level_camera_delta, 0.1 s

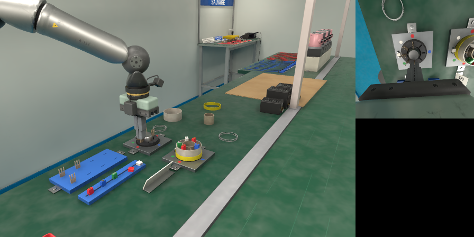R -117 340 719, 0 100 0, 83 0 -56, 1. Base. Camera 386, -1 37 93, 100 1 0

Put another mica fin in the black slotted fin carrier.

R500500500500500500511 B500500500
